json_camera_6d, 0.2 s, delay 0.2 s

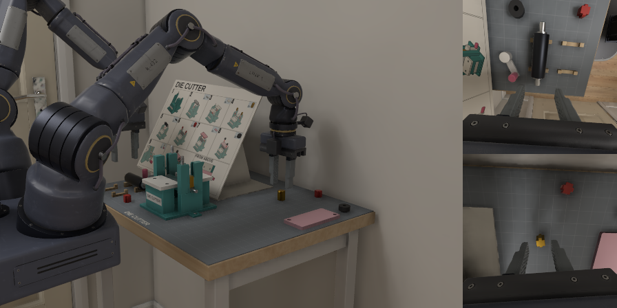R 127 69 1318, -1 97 23, 72 17 -68, 37. L -293 5 1437, 0 97 23, -79 14 -60, 50. Base. Camera 422, 1 -97 -23
{"right": {"position": [0.127, 0.069, 1.318], "rotation": [0.699, -0.159, 0.697, 0.715, 0.167, -0.679], "gripper": 0.037}, "left": {"position": [-0.293, 0.005, 1.437], "rotation": [0.619, 0.180, -0.765, -0.785, 0.138, -0.604], "gripper": 0.050}, "base": [0.000, 0.000, 0.000]}

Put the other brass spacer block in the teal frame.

{"right": {"position": [0.127, 0.075, 1.319], "rotation": [0.685, -0.162, 0.710, 0.728, 0.164, -0.665], "gripper": 0.037}, "left": {"position": [-0.293, 0.005, 1.437], "rotation": [0.619, 0.180, -0.764, -0.785, 0.137, -0.604], "gripper": 0.050}, "base": [0.000, 0.000, 0.000]}
